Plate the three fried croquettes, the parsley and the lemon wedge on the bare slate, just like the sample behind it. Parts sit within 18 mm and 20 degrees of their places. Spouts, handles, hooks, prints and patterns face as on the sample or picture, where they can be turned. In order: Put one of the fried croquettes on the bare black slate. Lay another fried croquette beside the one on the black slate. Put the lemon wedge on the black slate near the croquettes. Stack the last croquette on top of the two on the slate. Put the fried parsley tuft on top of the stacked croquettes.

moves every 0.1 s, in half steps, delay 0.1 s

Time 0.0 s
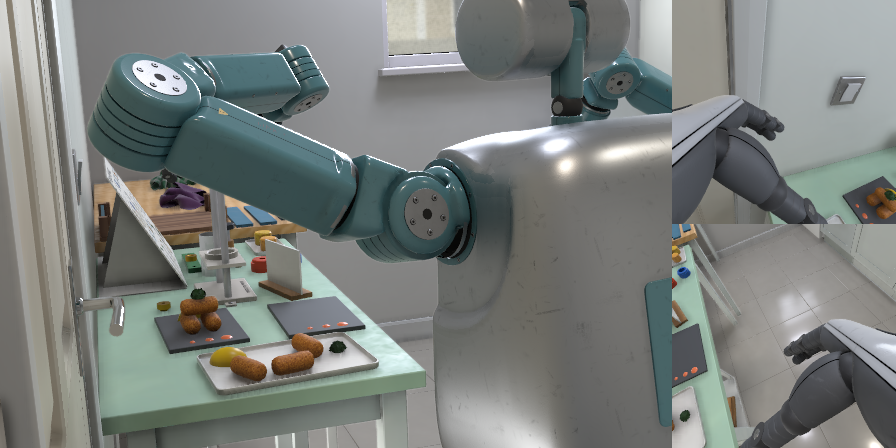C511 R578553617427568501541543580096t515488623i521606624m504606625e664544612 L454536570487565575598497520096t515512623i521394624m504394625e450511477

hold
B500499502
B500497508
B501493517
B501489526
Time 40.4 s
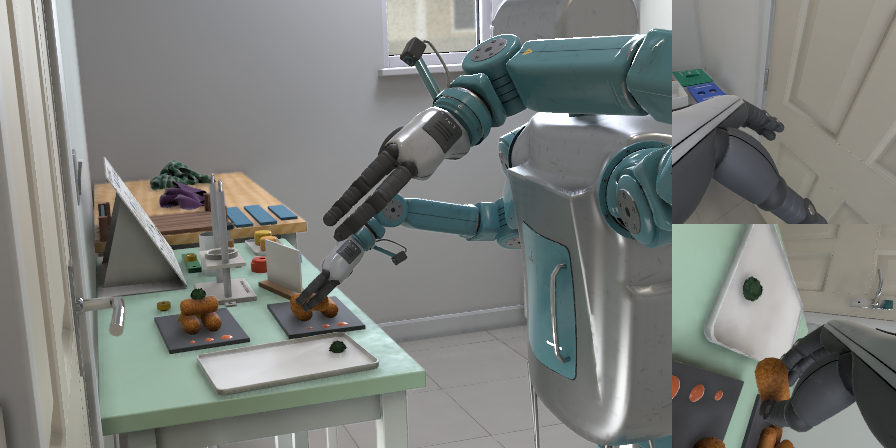C511 R484612657432571521476505403028t515525624i522567625m504568625e588584687 L500536472425565514516497599096t515512623i521394624m504394625e586511435

R503494549500460500500e489478514
R503494547498460501500
R503494547500460500500
R503496547500462500500
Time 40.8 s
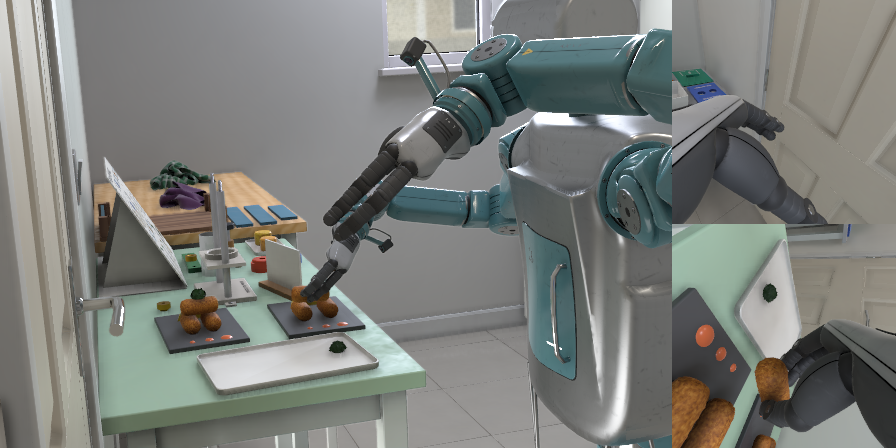C511 R484611666429571500505504400028t515525624i522567625m504568625e584580689 L500536472425565514516497599096t515512623i521394624m504394625e586511435

R503500547500466500500
R502502546500470500500
R502504546500480500500
R502510541
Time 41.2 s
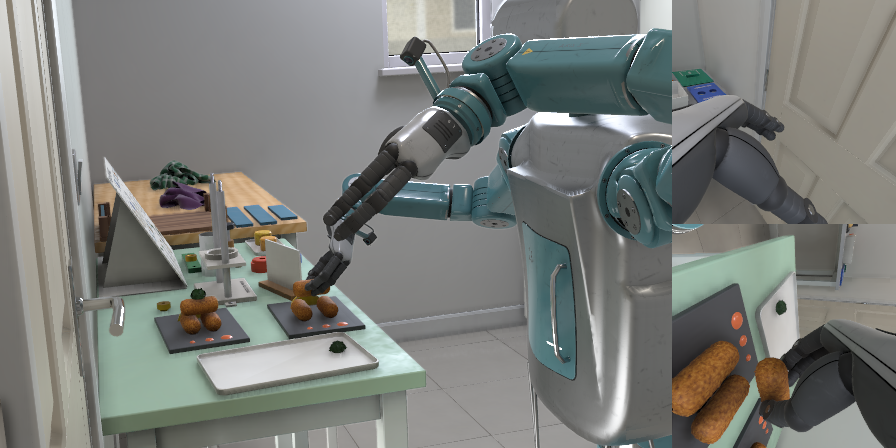C511 R484611676431570484526504403028t515525624i522567625m504568625e577577691 L500536472425565514516497599096t515512623i521394624m504394625e586511435

R503518530502498499500
R502520519
R500516509
R499512503
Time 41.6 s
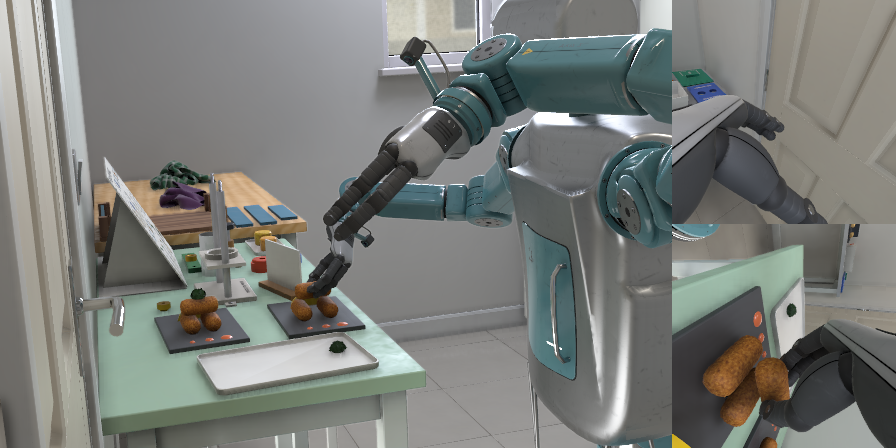C511 R485614680431571484527504404028t515525624i522567625m504568625e575577690 L500536472425565514516497599096t515512623i521394624m504394625e586511435

hold
R500502500
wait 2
Rt500502500i500499500
R500502500t500499500i500499500
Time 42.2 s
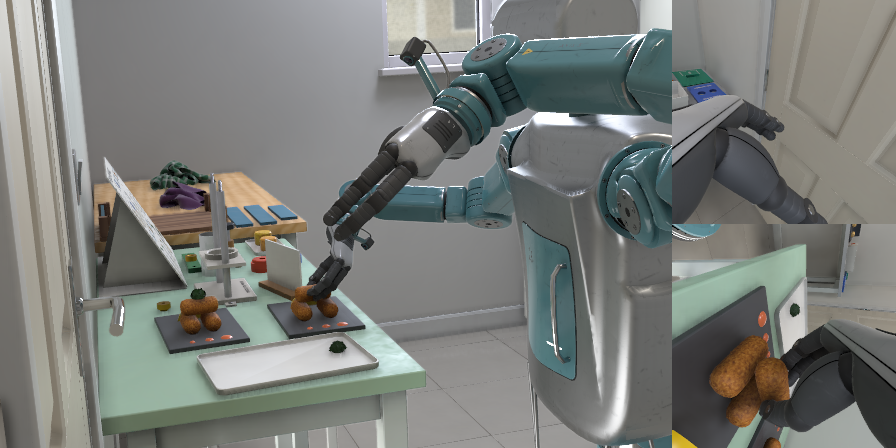C511 R485615681431571484527504404028t515525624i522567625m504568625e575578690 L500536472425565514516497599096t515512623i521394624m504394625e586511435

Ri500501500m500501500
R500500500t500498500i500502500m500502500
R500490500t500498500i500503500m500503500
R501478497t500497500i500503500m500504500
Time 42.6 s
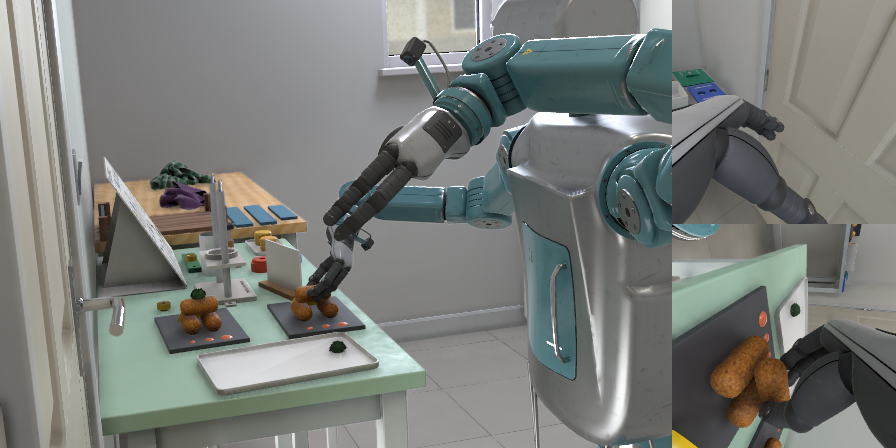C511 R485615681431571484527504404031t515523624i522569626m504569625e575577690 L500536472425565514516497599096t515512623i521394624m504394625e586511435

R506466484t500495500i500507500m500506500e512488507
R511462466498500501500e520492506
R516472444496500500500t500497500e528506498
R520486426493500499500m500502500e530516493
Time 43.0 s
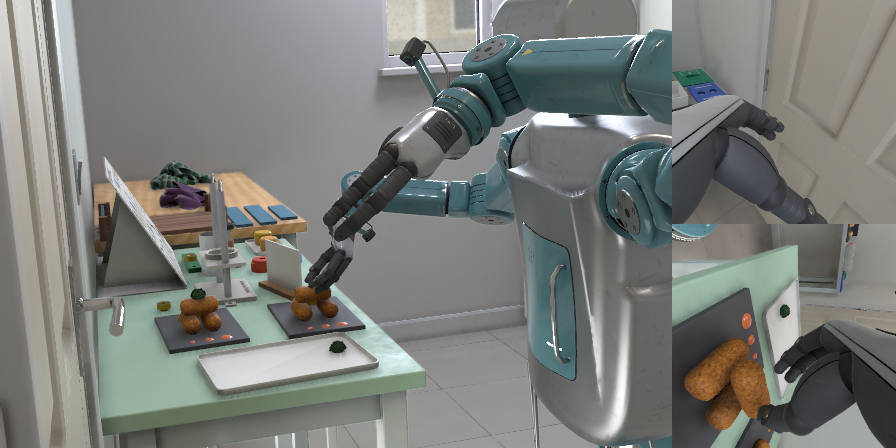C511 R486608676431570484526504404042t515519624i522576626m504575625e579577691 L500536472425565514516497599096t515512623i521394624m504394625e586511435

R523498418493500499500i499500500
R525506417494498501500
R525512417492498502500
R525516417493498499500
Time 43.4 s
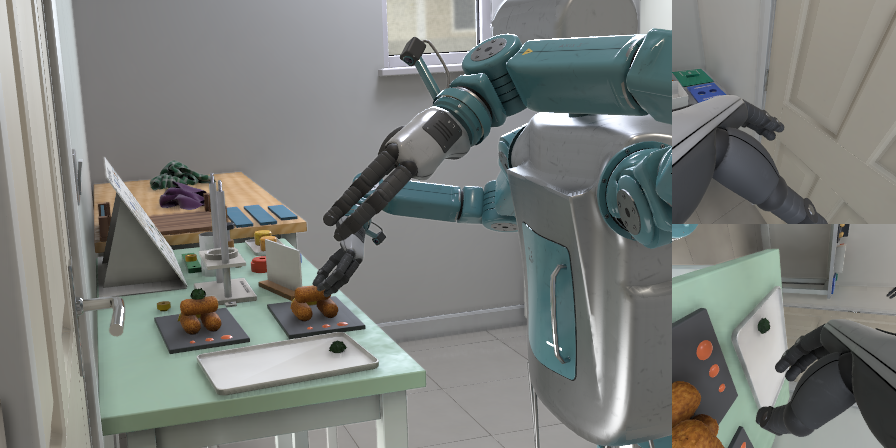C511 R491608658431570480527499404044t515518624i521576626m504577625e585582688 L500536472425565514516497599096t515512623i521394624m504394625e586511435

R525518417493498499500e521518488
R523520418493498499500
R520522424493500499500
R518522434493500499500
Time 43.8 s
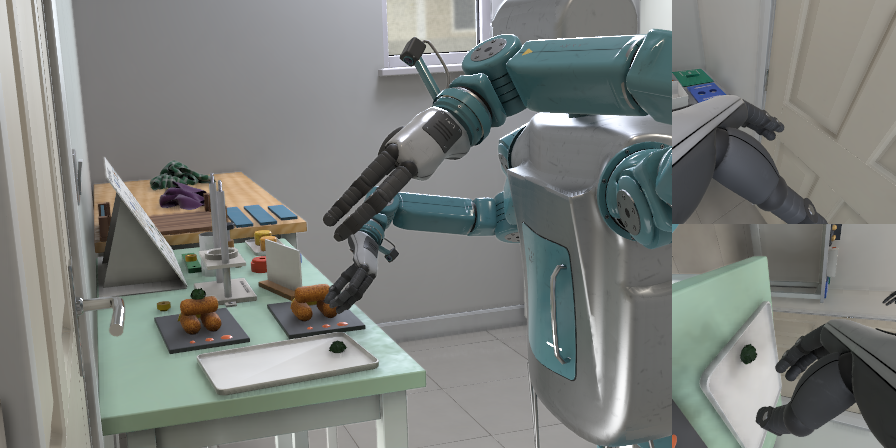C511 R496612641432569477527494404044t515518624i521576626m504577625e589586685 L500536472425565514516497599096t515512623i521394624m504394625e586511435

R513518452494498501500
R506514471494498501500
R503508488
hold
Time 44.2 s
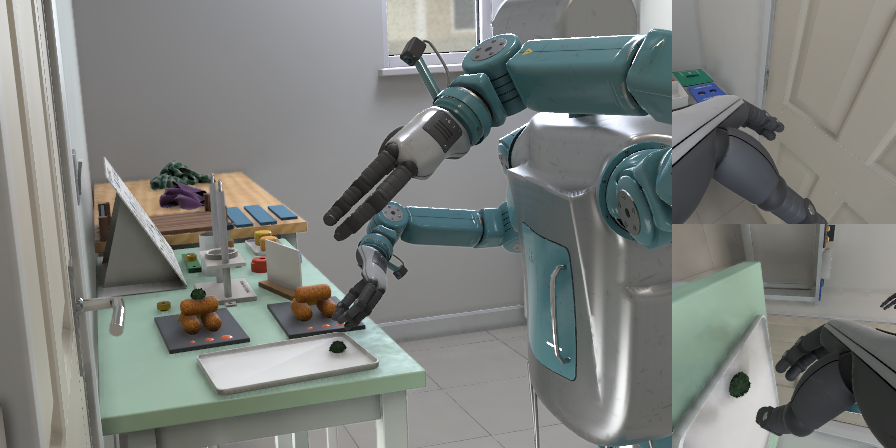C511 R499616631432568473528490404044t515518624i521576626m504577625e590589683 L500536472425565514516497599096t515512623i521394624m504394625e586511435

hold
hold
R492514497
R485530496499500498500
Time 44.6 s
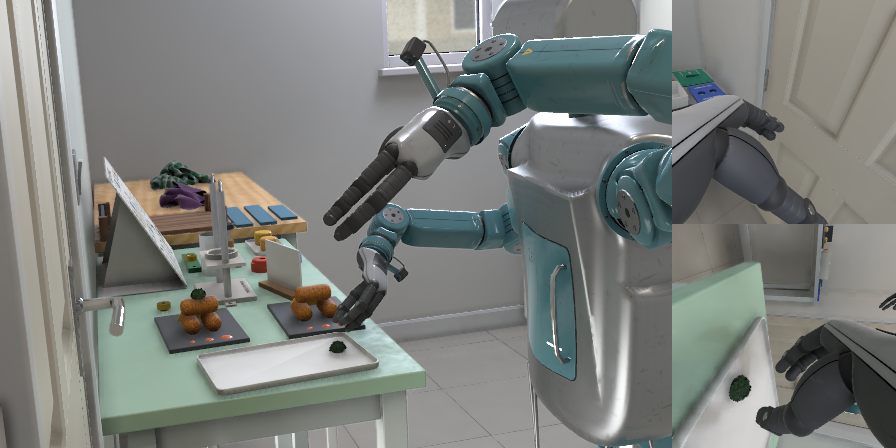C511 R498617631432568473528490404044t515518624i521576626m504577625e590589683 L500536472425565514516497599096t515512623i521394624m504394625e586511435

R485536496
R491534495
R496526497
R500518500
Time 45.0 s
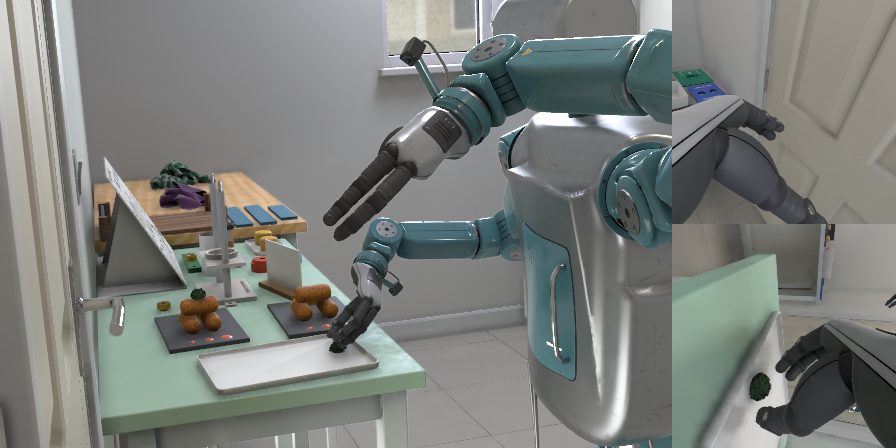C511 R496624630433569473528489405044t515518624i521576626m504577625e588592681 L500536472425565514516497599096t515512623i521394624m504394625e586511435

R500510500
R500504500
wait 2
Rt500506500i500494500m500495500
R500502500t500511500i500488500m500489500
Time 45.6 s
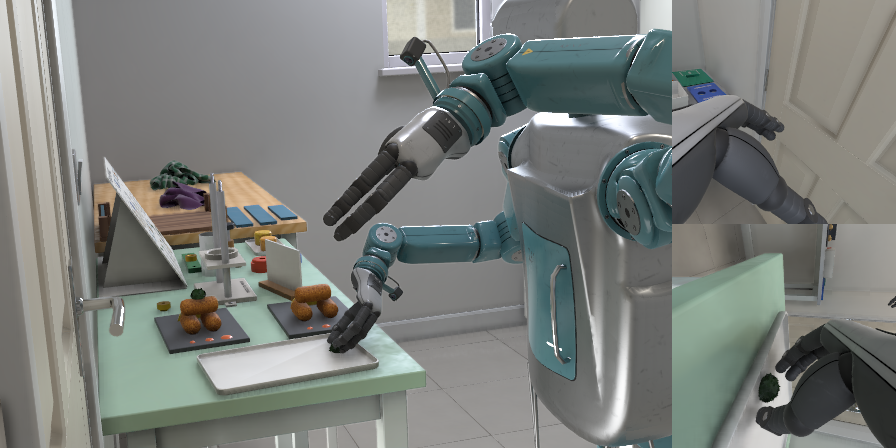C511 R496625630432569473528490404044t515518624i521576626m504577625e588593681 L500536472425565514516497599096t515512623i521394624m504394625e586511435

Rt500511500i500489500m500489500
Rt500504500m500496500
Rt500499500i500497499m500499500
Rt501502499i500496499
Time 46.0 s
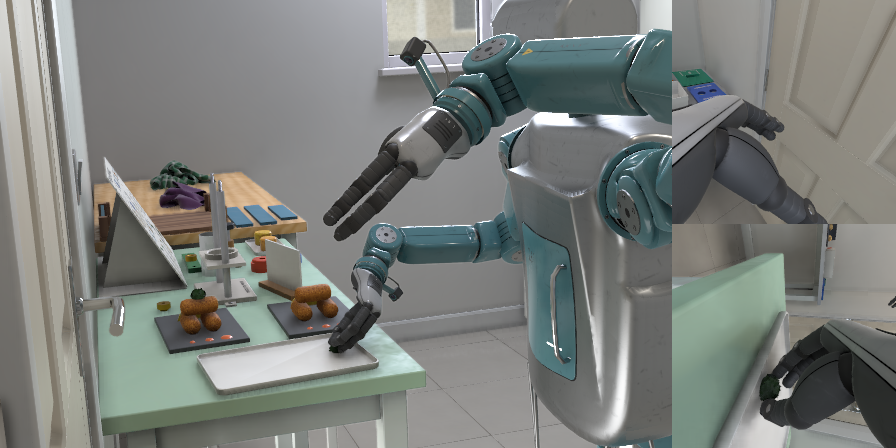C511 R496625630432569473528490404026t515526625i521567626m504567625e588593681 L500536472425565514516497599096t515512623i521394624m504394625e586511435

Rt501504499
Rt501505499
R499492503
R498482505
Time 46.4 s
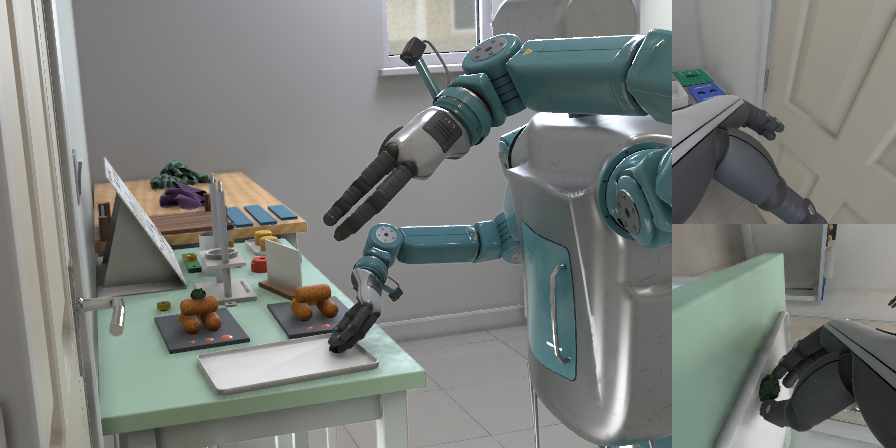C511 R496625630433569473528489404026t515526624i521566626m504567625e588593681 L500536472425565514516497599096t515512623i521394624m504394625e586511435

R496468520
R493460537
R490458553500502500500
R486460564e493474519
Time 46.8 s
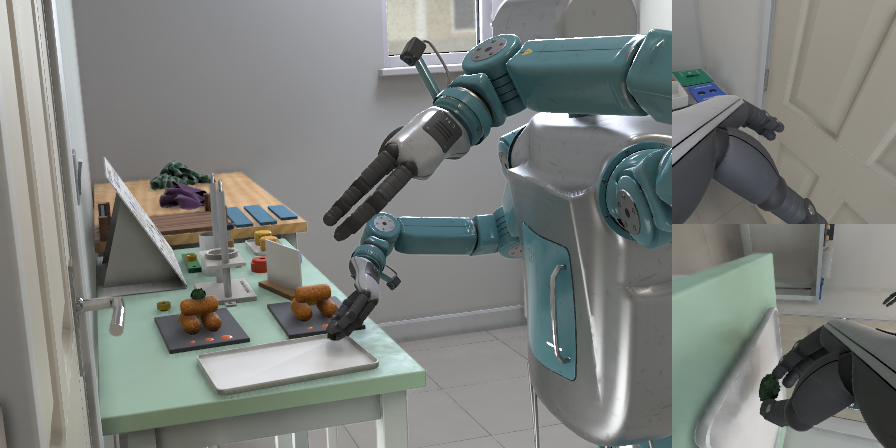C511 R495618636433569473528490404026t515526624i521566626m504567625e587589684 L500536472425565514516497599096t515512623i521394624m504394625e586511435

R483464572500502500500e489474519
R482468575500502500500e487478515
R482470575500502500500e484482512
R484472574500502500500e482480513
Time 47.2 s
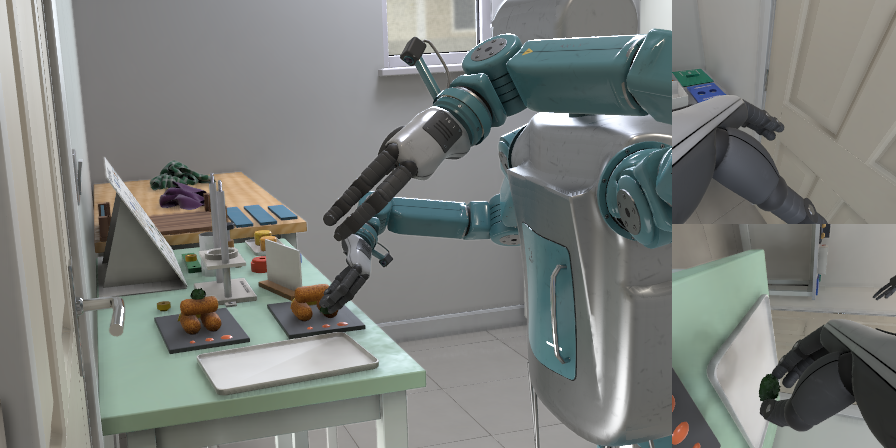C511 R491611651432569474526489404026t515526624i521566626m504567625e584584687 L500536472425565514516497599096t515512623i521394624m504394625e586511435

R482476575e480478514
R483480577500502500500e477476513
R483484572500504500500e476478511
R485488567e478478510
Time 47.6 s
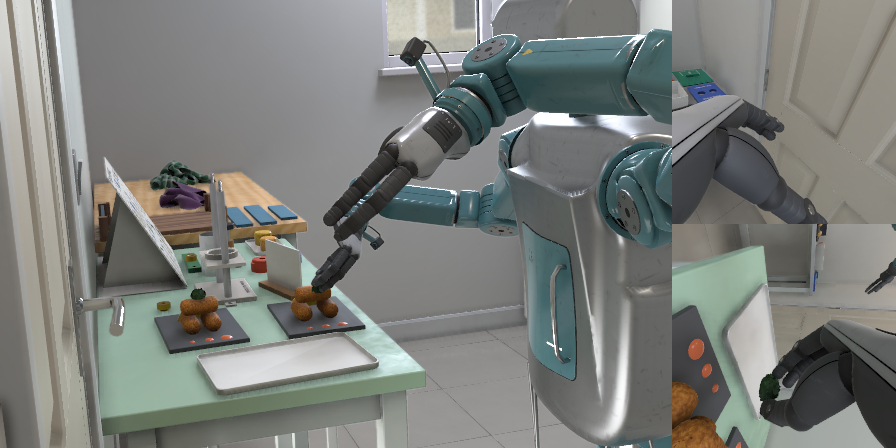C511 R488606668432568474525489404026t515526624i521566626m504567625e579579690 L500536472425565514516497599096t515512623i521394624m504394625e586511435

R487496557
R489502547
R494512534
R497518521
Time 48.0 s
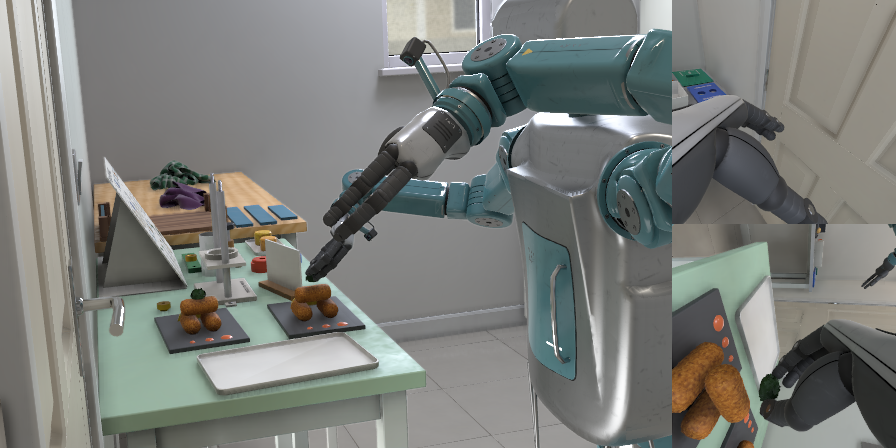C511 R485605679431568475524489404026t515526624i521566626m504567625e575577691 L500536472425565514516497599096t515512623i521394624m504394625e586511435

R498516510
R497512504
hold
R500502500
